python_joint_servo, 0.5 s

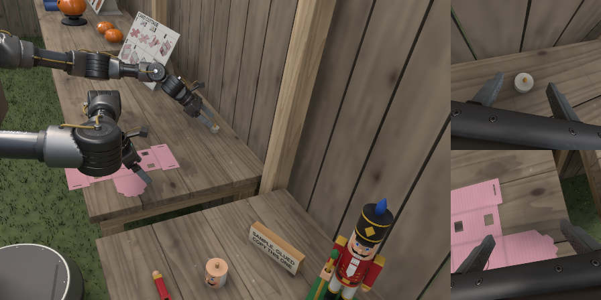R joints 88 13 -94 109 -83 -33 -8, 548 -55 65, 49 10 -87, 21 -98 0, 110. L joints 67 23 -57 47 -37 -21 -113, 844 261 54, 74 -21 -64, -27 -96 0, 72. Torso joints 670. Base. Camera 513 -1007 819, 25 78 -57, 97 -24 10
right.servo_j([1.531, 0.226, -1.636, 1.903, -1.452, -0.582, -0.131])
right.gripper.move(0.110)
left.servo_j([1.177, 0.409, -0.990, 0.817, -0.651, -0.363, -1.981])
left.gripper.move(0.072)
torso.move(0.670)
base.move(0.000, 0.000, 0.000)

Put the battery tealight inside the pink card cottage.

right.servo_j([1.530, 0.226, -1.635, 1.903, -1.452, -0.582, -0.132])
left.servo_j([1.194, 0.323, -1.027, 0.614, -0.583, -0.269, -2.059])
base.move(0.000, 0.000, 0.001)
